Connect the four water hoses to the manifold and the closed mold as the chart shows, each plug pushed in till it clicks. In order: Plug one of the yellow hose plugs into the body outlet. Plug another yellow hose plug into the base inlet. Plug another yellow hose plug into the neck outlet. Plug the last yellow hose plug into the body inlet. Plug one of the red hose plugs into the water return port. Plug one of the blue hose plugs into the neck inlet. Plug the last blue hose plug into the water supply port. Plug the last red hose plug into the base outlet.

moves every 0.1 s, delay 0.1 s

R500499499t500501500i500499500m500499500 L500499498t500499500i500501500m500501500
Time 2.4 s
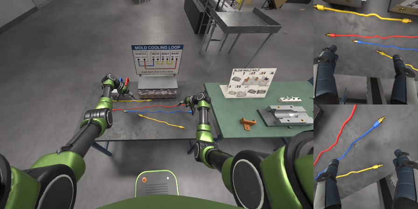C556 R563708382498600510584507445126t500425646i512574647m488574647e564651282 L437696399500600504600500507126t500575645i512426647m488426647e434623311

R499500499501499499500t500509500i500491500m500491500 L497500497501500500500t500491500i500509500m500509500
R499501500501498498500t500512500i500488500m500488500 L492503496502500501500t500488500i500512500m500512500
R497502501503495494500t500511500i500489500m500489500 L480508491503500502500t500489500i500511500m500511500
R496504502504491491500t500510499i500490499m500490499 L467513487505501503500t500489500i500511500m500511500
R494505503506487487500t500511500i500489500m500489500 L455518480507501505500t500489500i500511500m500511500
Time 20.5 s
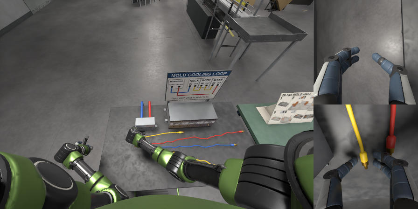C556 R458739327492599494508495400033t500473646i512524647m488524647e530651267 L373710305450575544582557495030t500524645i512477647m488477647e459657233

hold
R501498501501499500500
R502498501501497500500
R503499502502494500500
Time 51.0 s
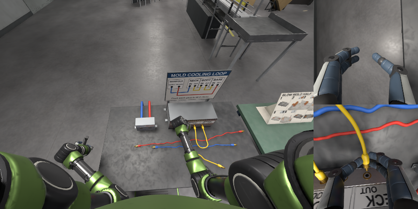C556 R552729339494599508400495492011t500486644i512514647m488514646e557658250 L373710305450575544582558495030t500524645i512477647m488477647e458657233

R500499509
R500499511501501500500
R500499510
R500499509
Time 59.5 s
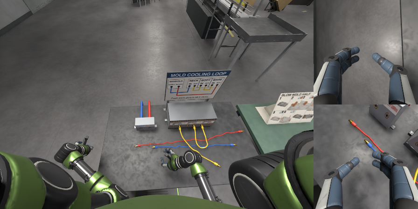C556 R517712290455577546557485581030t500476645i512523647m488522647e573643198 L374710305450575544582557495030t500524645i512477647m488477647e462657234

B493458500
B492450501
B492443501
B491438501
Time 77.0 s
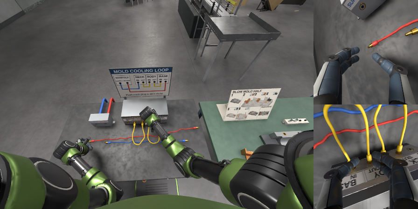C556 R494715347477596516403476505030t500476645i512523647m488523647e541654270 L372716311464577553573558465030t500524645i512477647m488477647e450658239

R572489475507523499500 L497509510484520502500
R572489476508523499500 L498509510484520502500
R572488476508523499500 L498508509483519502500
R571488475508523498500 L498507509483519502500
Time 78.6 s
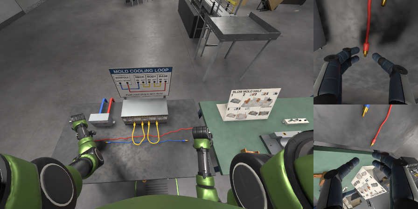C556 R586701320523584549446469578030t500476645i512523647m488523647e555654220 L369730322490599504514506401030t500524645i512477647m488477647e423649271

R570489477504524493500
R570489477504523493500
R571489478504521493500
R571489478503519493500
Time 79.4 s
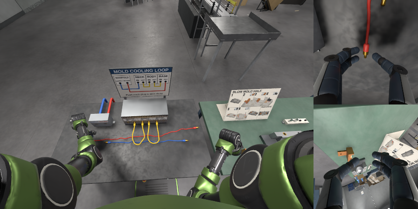C556 R631694306553575539480466592030t500476645i512523647m488523647e546656232 L369730322491600503514504401030t500524645i512477647m488477647e422648273

R521496494500502499500
hold
R504499499
hold
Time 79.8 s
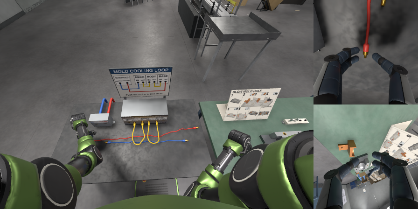C556 R640692303555575538483466593030t500476645i512523647m488523647e547657237 L369730322491600503514504401030t500524645i512477647m488477647e422648273

R501500499
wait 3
R500501499
hold
hold
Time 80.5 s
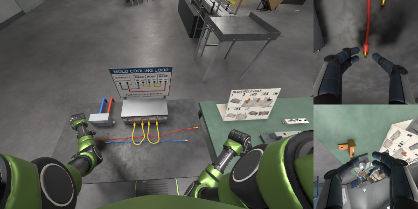C556 R640692303555574537483466593030t500476645i512523647m488523647e547657237 L369730322491600503514504401030t500524645i512477647m488477647e422648273

hold
L500503499
L499507499
L498514498499499500500
L498518499
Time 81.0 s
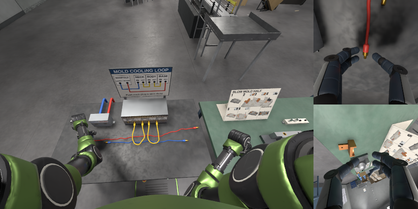C556 R640692303555574537483466593030t500476645i512523647m488523647e547657237 L368732322491600503514504401030t500524645i512477647m488477647e422648273

L498521499
L500520499
L500515499
L501510499
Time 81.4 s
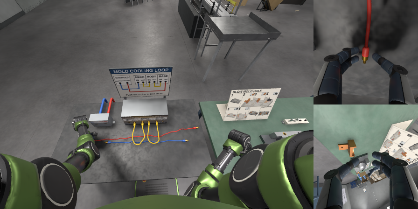C556 R640692303555574537483466593030t500476645i512523647m488523647e547657237 L368738322491600502514503401030t500524645i512477647m488477647e419646276

L501505499
hold
hold
hold
hold
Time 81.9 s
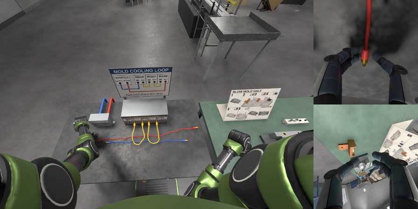C556 R640692303555574537483466593030t500476645i512523647m488523647e547657237 L368740322491600502514503401030t500524645i512477647m488477647e418645278

Lt500496500i500505500m500505500
hold
Lt500496500i500506500m500506500
L500500499t500496500i500506500m500506500
Lt500496500i500506500m500506500
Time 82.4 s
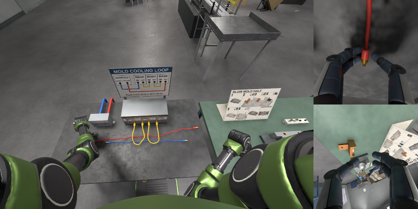C556 R640692303555574537483466593030t500476645i512523647m488523647e547657237 L368740322491600502514503401021t500520645i512482647m488482647e418645278

Lt500496501i500506500m500506500
Lt500498501i500506500m500506500
Lt500494498i500505498m500505498
Lt500482491i500514493m500514493
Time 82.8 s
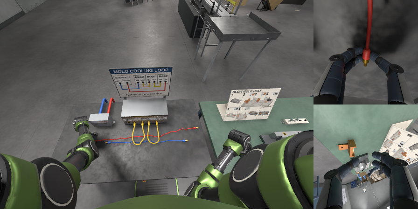C556 R640692303555574537483466593030t500476645i512523647m488523647e547657237 L368740322491600502514503401014t500518646i512486647m488487648e418645278

Lt500471483i500522488m500523488
Lt500469482i500524488m500525487
Li500525488m500526487
Lt500471484
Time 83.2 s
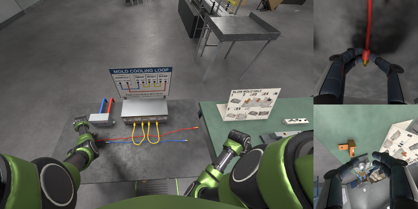C556 R640692303555574537483466593030t500476645i512523647m488523647e547657237 L368741322491600502514503401011t500515644i512487646m488487647e418645278

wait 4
L500500499
hold
hold
L500495499
L500489500501501501500
L503480501504503504500
L506474501506506507500
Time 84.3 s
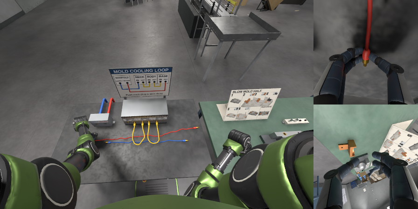C556 R640692303555574537483467593030t500476645i512523647m488523647e547657237 L368739322491600502514504401011t500515644i512487646m488487647e419645277

L510476501507512508500
L512481502506518507500
L512488504505522506500
L512492505504524506500
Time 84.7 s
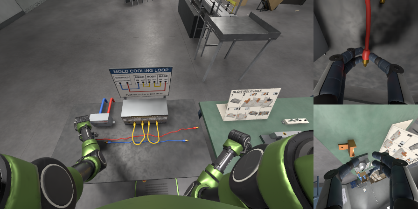C556 R640692303555574537483466593030t500476645i512523647m488523647e547657237 L370732323484598511499511401011t500515644i512487646m488487647e427651268

L512495505503524506500
L512496505502525506500
L512496504501524506500
L512497504501525506500
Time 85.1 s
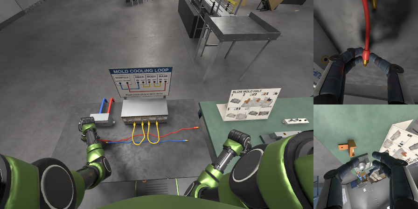C556 R640692303555574537483467593030t500476645i512523647m488523647e547657237 L374730325482597519472513405011t500515644i512487646m488487647e434654261

L513498504501524506500
L513498505500525505500
L512498506499525505500
L512499506499525504500
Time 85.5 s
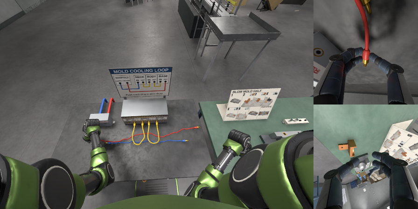C556 R640692303555574537483466593030t500476645i512523647m488523647e547657237 L378730327482595524446511416011t500515644i512487646m488487647e439656256

L512499506498525504500
L512500505497524503500
L511499506496524502500
L511499506496525501500
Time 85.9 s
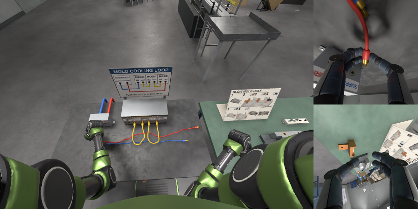C556 R640692303555574537483466593030t500476645i512523647m488523647e547657237 L382729330485595526425506434011t500515644i512487646m488487647e442657252

L511499507495525501500
L511499507495525501500
L511499508495524501500
L510499508495524500500
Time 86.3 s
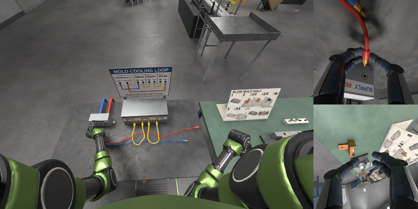C556 R640692303555574537483466593030t500476645i512523647m488523647e547657237 L385729332491597524410502457011t500515644i512487646m488487647e443657250

L510499509495524499500
L509499511494524498500t500472485i500526487m500526486
L509499516492520497500
L508499520491516495500
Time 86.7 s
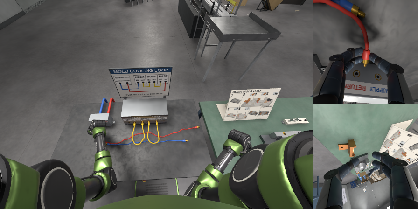C556 R640692303555574537483466593030t500476645i512523647m488523647e547657237 L389729336499598517401501485011t500515644i512487646m488487646e442657252

L505499520492509496500
L503499517494505497500
L501499510
hold
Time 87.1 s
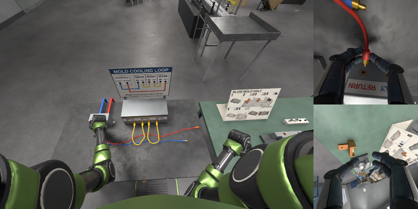C556 R640692303555574537483467593030t500476645i512523647m488523647e547657237 L390730341504599510400504494011t500515644i512487646m488487646e440656258

hold
hold
hold
L500499499
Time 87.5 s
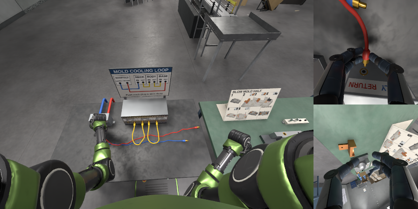C556 R640692303555574537483466593030t500476645i512523647m488523647e547657237 L390729342504599509400505494011t500515644i512487646m488487646e439655260

hold
hold
hold
L500499502
L501498505
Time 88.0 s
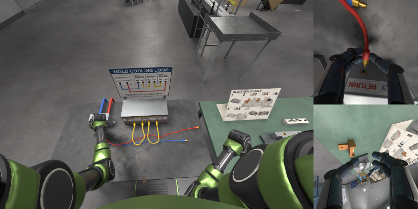C556 R640692303555574537483466593030t500476645i512523647m488523647e547657237 L390729342504599509400505494011t500515644i512487646m488487646e439655260

L501498510
L501498513
L500498512
L500499509
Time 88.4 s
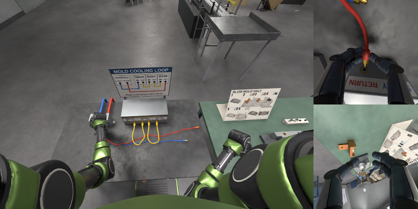C556 R640692303555574537483466593030t500476645i512523647m488523647e547657237 L390729345504599509400505494011t500515644i512487646m488487646e438655263

L500499507
L500499508
L500499509
L499499510
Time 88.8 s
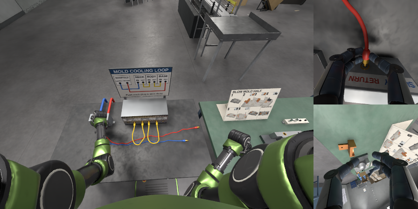C556 R640692303555574537483466593030t500476645i512523647m488523647e547657237 L390729348504599509400505494011t500515644i512487646m488487646e437654266

L499499512
L499498514
L499499516
L499498516
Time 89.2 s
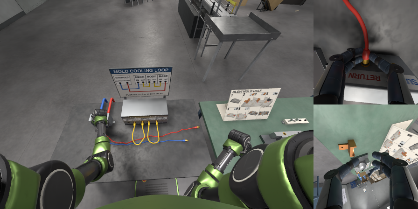C556 R640692304555574537483466593030t500476645i512523647m488523647e547657238 L390729352504600508400505494011t500515644i512487646m488487646e436652271

L498498515
Lt500471483i500525487m500526487
L499498506
L500498501
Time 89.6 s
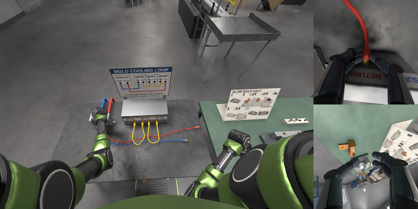C556 R640692304555574537483466593030t500476645i512523647m488523647e547657238 L390729354504600508400505494011t500515644i512487646m488487646e435652273

L500498497
L500499495
L501499495
hold
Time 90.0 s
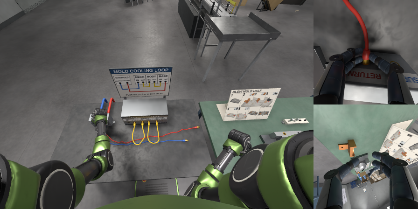C556 R640692304555574537483466593030t500476645i512523647m488523647e548657237 L390729352504600509400505494011t500515644i512487646m488487646e436653270

hold
hold
L501499498t500485493i500513495m500513495
L500499499t500501500i500501500m500501500
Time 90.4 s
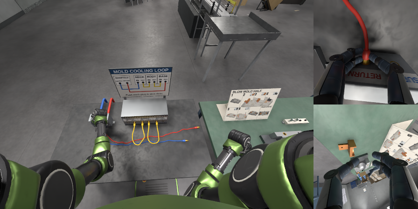C556 R640692303555574537483466593030t500476645i512523647m488523647e547657237 L390729351504599510400505494011t500515644i512487646m488487646e437653268

Lt500501500i500499500m500499500
L500500499t500502500i500497500m500497500
Lt500503500i500496500m500497500
L500500499t500506500i500492499m500492499
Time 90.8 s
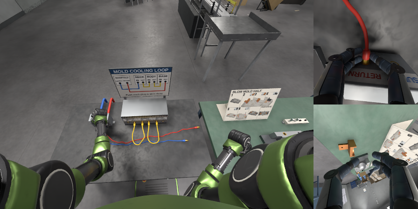C556 R640692303555574537483466593030t500476645i512523647m488523647e547657237 L390729352504599509400505494017t500518644i512484647m488485647e436653269

Lt500507501i500493500
Lt500504501m500494500
Li500498500
hold
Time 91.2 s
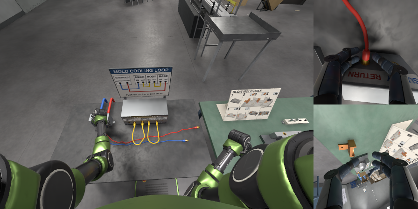C556 R640692303555574537483466593030t500476645i512523647m488523647e547657237 L390729352504599509400505494030t500524645i512477647m488477647e436653269

hold
L500493497
L502486495501500500500
L514478490505501502500
L529473485509502504500
